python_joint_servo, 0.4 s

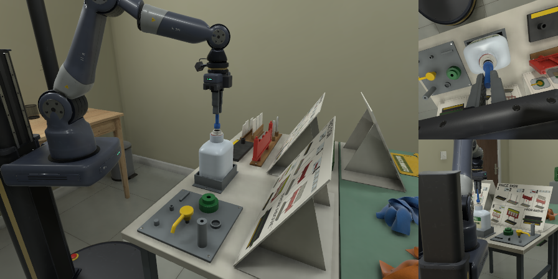R joints -2 36 68 0 76 27, 567 20 265, 0 1 -100, 43 90 1, 11. Torso joints 549. Camera 558 -749 450, -2 93 -35, 100 2 0
arm.servo_j([-0.034, 0.620, 1.190, 0.008, 1.332, 0.479])
arm.gripper.move(0.011)
torso.move(0.549)

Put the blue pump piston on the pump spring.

arm.servo_j([-0.033, 0.622, 1.207, 0.008, 1.313, 0.478])
arm.gripper.move(0.000)
